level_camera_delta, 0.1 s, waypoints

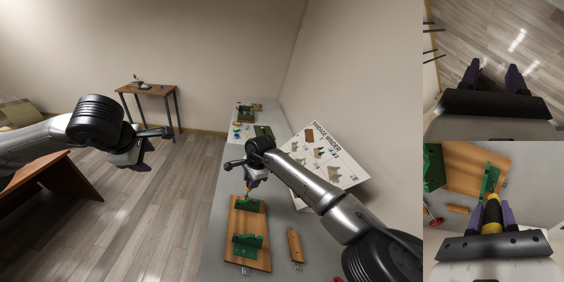R 156 463 351, 0 100 0, -28 0 96, 31. L -192 284 296, 8 91 40, 4 40 -92, 52. Base. Head 29 37. Camera 653, 0 60 80, 100 0 0

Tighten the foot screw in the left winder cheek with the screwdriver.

R499503499500585499469 L500500500500501500500 B500500500
